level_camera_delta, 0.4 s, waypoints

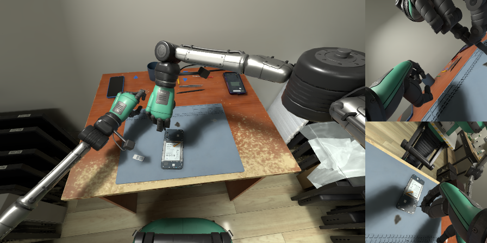R -56 416 305, -10 99 11, -16 9 -98, 0, tips 12 38 124, 21 48 122, 4 55 123, -9 33 67, -19 34 62. L -158 434 422, 26 63 73, -38 76 -52, 10, tips 17 -29 107, 18 -65 108, 6 -43 74, -10 -40 66, -21 -40 60. Base. Head 0 44. Camera 1259, 0 80 60, 100 0 0

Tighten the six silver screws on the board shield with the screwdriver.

R500501499500506500501t499508497i500499500m501494497r500500500l501500500 L500500500500500500499t500500500i500501500m500500500r500500499l500500500 B500500500 E500500
